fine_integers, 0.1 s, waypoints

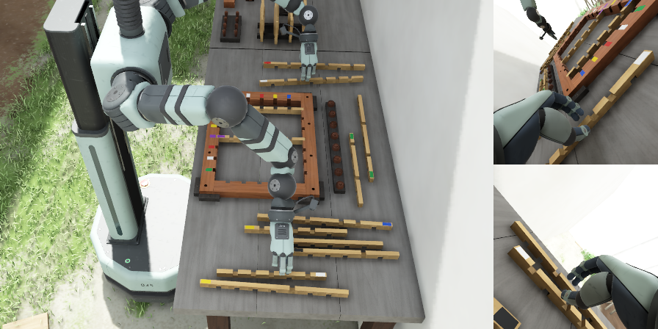R 475 -502 53, 0 -28 -96, 1 -96 28, 17, tips 12 24 105, 20 54 106, 5 54 105, -9 34 55. L 556 265 36, 0 -1 -100, -11 99 -1, 17, tips 12 -25 104, 20 -54 105, 6 -54 105, -8 -34 55. Base. Camera 397 -1126 1160, -2 65 -76, 100 4 1
47533,-50224,5256,28590,119,-44,1714,1204,2436,10486,2022,5413,10556,533,5408,10520,-858,3394,5525,55598,26494,3568,-1680,31332,-121,1686,1230,-2493,10405,1977,-5430,10477,557,-5449,10490,-849,-3384,5541,0,0,0

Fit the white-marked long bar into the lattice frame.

47480,-50291,5177,28585,179,-7,1645,1220,2436,10491,2023,5406,10557,520,5373,10517,-858,3369,5386,56205,26316,1768,-1605,31349,-192,1699,1249,-2572,10409,1971,-5362,10475,559,-5455,10487,-852,-3386,5484,-22,-29,-1
